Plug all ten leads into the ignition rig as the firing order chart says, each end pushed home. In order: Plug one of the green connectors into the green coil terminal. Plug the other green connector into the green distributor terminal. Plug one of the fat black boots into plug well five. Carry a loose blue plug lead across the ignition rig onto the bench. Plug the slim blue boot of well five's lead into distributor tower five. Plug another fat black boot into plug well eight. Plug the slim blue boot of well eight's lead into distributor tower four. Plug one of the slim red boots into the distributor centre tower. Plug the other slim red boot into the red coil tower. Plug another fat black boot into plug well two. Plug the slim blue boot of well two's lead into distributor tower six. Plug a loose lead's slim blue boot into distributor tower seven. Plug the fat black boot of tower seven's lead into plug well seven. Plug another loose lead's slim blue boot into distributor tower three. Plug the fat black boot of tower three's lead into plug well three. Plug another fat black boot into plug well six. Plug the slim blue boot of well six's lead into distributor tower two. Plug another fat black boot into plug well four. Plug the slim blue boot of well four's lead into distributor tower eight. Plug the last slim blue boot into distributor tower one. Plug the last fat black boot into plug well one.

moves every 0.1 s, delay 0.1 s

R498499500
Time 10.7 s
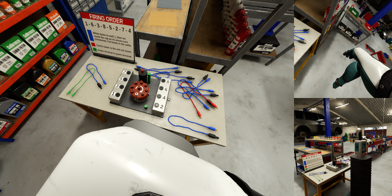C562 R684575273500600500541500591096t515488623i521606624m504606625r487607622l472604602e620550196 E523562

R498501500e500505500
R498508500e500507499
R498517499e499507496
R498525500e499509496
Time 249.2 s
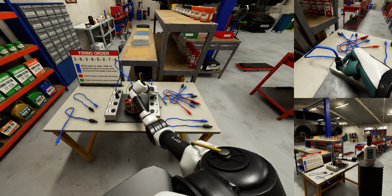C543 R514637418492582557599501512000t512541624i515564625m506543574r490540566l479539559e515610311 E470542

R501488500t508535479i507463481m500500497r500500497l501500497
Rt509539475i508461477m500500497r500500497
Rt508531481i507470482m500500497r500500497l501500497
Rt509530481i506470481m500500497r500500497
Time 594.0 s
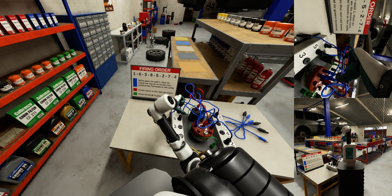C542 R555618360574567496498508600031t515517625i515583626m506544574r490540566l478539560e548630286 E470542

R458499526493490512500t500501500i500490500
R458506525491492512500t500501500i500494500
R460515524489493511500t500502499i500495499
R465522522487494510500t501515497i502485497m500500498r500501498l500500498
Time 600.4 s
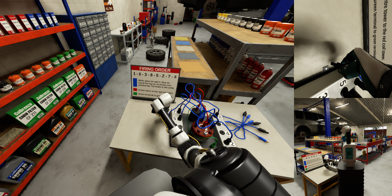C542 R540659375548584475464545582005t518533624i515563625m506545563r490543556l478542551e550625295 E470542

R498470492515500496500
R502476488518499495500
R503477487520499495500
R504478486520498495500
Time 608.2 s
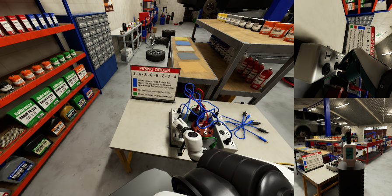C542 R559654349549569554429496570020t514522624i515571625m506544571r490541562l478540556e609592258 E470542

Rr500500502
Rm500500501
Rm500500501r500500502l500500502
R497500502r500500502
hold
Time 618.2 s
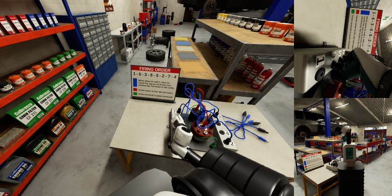C542 R560652351562568539447499585007t514531623i516562625m506545562r490542556l478542551e592613250 E470542

R499512497503492502500
R500515498502492502500
R501517498500491502500t509539479
R502519499499490501500
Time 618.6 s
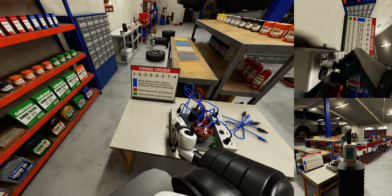C542 R560654352555567550437494578005t507533622i515562625m506545562r490543556l478542551e600606252 E470542

R503516500498489500500
R504511501498490499500
R503506502497493499500
R502502503496497498500
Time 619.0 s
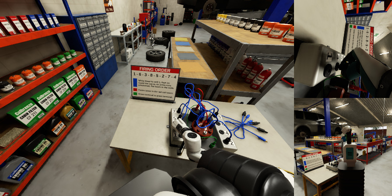C542 R560655351548567557427494568005t504533622i516561624m506545562r490543556l478542551e608595258 E470542

R502498504496500498500
R501496504496500497500
R500497504
R500498503
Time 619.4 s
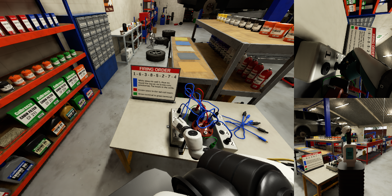C542 R560654351549568554427499568006t508531623i516561625m506545562r490543556l478542551e610590261 E470542

Rt511540479
hold
hold
R499499502t505522492i503478491
R499500501500500499500t501500500i500499500
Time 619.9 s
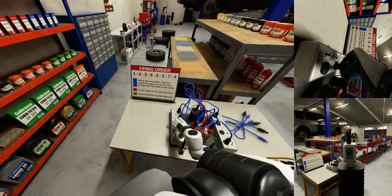C542 R560654350549569554427499568006t509532623i516561625m506545562r490543556l478542551e610590261 E470542

Rt500498500i500502500
Rt501497500i501504500
R499499501500500500500t503493500i500508500m500499503r500499502l500499501
Rt505493501i499510501m500499507r500496504l500500503
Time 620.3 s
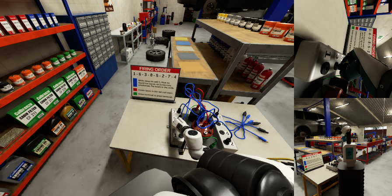C542 R560654350549568554427499568011t508528623i517564625m506545562r490543556l478542551e610590261 E470542

Rt505495501i498506500m500499509r500499505l500499504
Rt504499501i499501500m500499507r500499503
Rm500500505r500501504l501498505
Rl501498503
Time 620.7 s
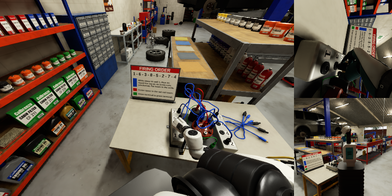C542 R560654350549568554426499568020t514522624i515571625m506543572r490541561l478541555e610589262 E470542

Rt501501500r500501503l501499503
R498497501500502500500r500500502
R498492502500505500500m500500501l500500501
R497488502500507499500r500499501l500500501
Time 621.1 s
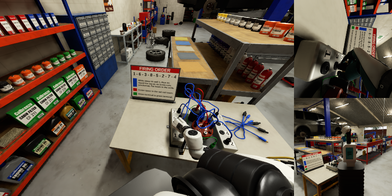C542 R560654350550569553428499569019t515523624i515571625m506543573r490541564l479539559e610590261 E470542

R497487502500508499500r500499501
R497487502500508499500
R498487502500508499500r500499501
R498489502500506500500
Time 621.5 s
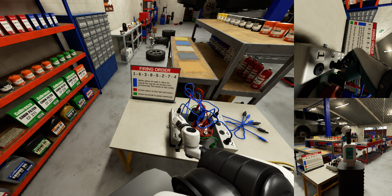C542 R560649351556568547436500576018t515523624i515571625m506543574r490540565l478539559e606597259 E470542

R498494501500503500500
hold
hold
Rt500504500i500496500
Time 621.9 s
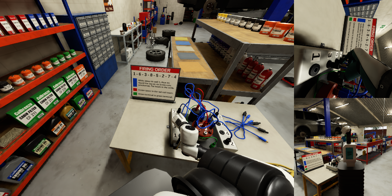C542 R560647351558568545439500579018t515523624i515571625m506543574r490540566l478539560e605598259 E470542

hold
Rt500504500
Rt500504500i500496500
Ri500496500
Rt500503500i500496500
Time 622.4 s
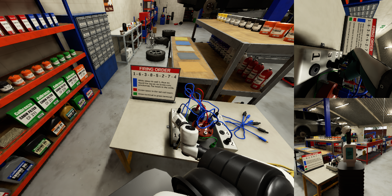C542 R560647351558568545439500579011t515528624i516566625m506543574r490540566l478539560e605598259 E470542

Rt500503500i500496500
Rt500504500i500496500
Ri500496500
Rt499504500i500496500
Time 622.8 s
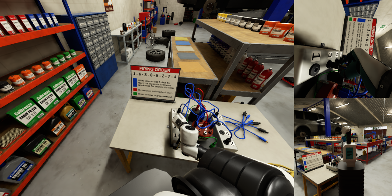C542 R560647351558568545439500579005t515532624i516561625m506543574r490540566l478539560e605598259 E470542

Rt500504500i501495500
Rt500504500i501495500
Rt500501500i500499500
Rt502517494i503484493m500500498r500501499l501500499
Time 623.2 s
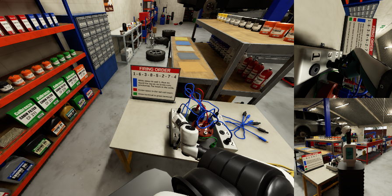C542 R560647351558568545439500579001t515535625i516558626m506543574r490540566l478539560e605598259 E470542

Rt504532484i506469482m500500497r500500497l501500497
Rt506544474i509458472m500500497
Rt506542475i508460473m500500497r500500497
Rm500500497r500500497l501500498
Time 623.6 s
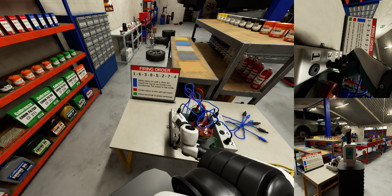C542 R560647351558568545439500579000t515537624i516556625m507543571r490540563l479539557e605598259 E470542

Rm500500497l501500498
Rm500500497r500500497l500500498
Rm500500497r500500497l500500498
hold
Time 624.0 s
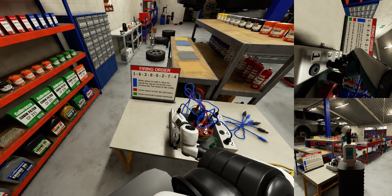C542 R560647351558568545439500579000t515538623i516556625m507544568r490540560l479539555e605598259 E470542

Rm500500497r500501498l500501498
R498501501
hold
Rm500501498r499501498l500501499
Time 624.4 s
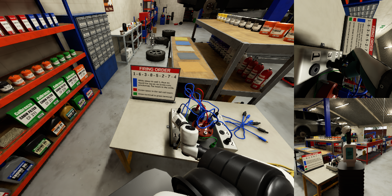C542 R560647351558568545439500579000t515538623i516556625m507544565r490541558l479540552e605599259 E470542

hold
hold
Rr500502499l500501499
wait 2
R499502501500503500500
R498504502500506500500
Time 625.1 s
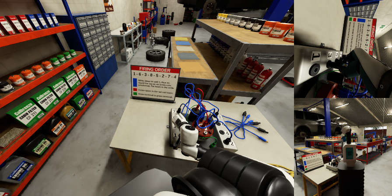C542 R560647351558568545439500579000t515538623i516556625m507545563r490543556l478542551e604600258 E470542

R498505502500509500500
R498507502499510500500
R498509502499511500500
R498510502498511500500
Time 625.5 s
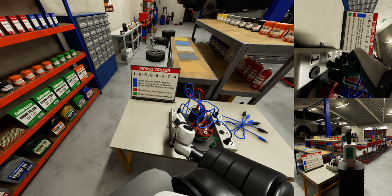C542 R560647352563568539449499586000t514538623i516556625m507545563r490543556l478542551e591615253 E470542

R499510501498508500500
hold
Rt507536481i508464479
Rt506532485i506468483m500500501r500500501
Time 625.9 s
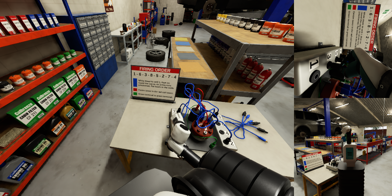C542 R559647352566567534456498590000t513538623i516556625m507545563r490543556l478542551e585620252 E470542

Rt505527488i505473487l501499501
R501509501498502500500
R501511501498505500500t507529487i506472486m500500502r500499502l501499502
R501512501498507500500
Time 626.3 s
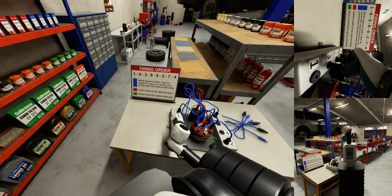C542 R559647352566567533457498590000t511536624i516555625m507545564r490543557l479541552e583621252 E470542

R501513501497508500500t508531486i506470485
R501514501497507501500t508533485i506469484
hold
Rt508530488i505473487
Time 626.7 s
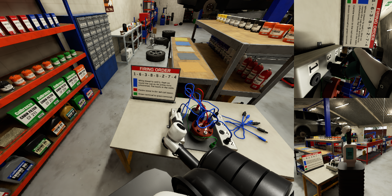C542 R559648353569567528465497594000t509536624i516554625m507545565r490542558l479541553e578625253 E470542

Rt508525491i504478490
Rt507519494i503484493m500499501r500500501l500500501
Rt507514496i502489496m500499502
R503514498497496500500t506511498i501493498m500499503r500499502l500499502
R504515497497491500500
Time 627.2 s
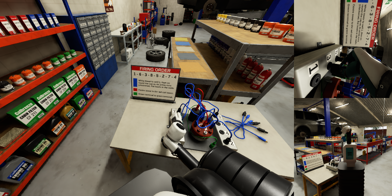C542 R559648353569567528465497594000t509534624i516554625m507544567r490542559l478541554e578625252 E470542

R504516496497487500500m500500503r500499503l501499502
R505517497496486501500i501491497
R505517497496486501500t507513497i502489497
R505517498496487501500t506514496i502488496
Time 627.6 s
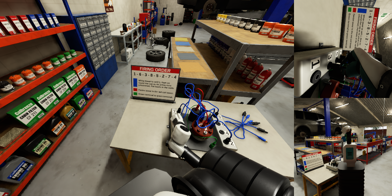C542 R559648353563566540448498586000t509535625i516556626m507543570r490541562l479539556e593614252 E470542

R504515499497492500500t506515495i502487495
R503512499497497500500
R503512500
Rt506517495i503485495m500500499r500500499
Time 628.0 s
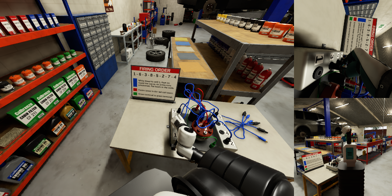C542 R559649352559566546440498580000t510535625i516555626m507544570r490541562l479539556e598608253 E470542

Rt506518495i503484495
Rt506520494i503483494
R503510500t506521494i503482493l500501499
R503506501t507522493i504481492
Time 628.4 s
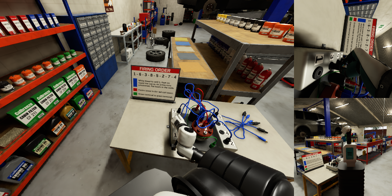C542 R559649352559567546440498580000t510535625i516555626m507544569r490541562l479539556e599608254 E470542

R503502501t506519494i503484493m500500499
R503499502t505513497i502490497
R502498501t505512497i502491497m500500501l500500501
R501498501
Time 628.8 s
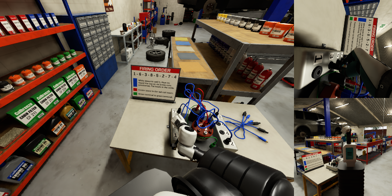C542 R560649351559568544440500580000t512535625i516555626m507544569r490541561l479540555e601604255 E470542

hold
hold
R499500500500500500500r500500501
hold
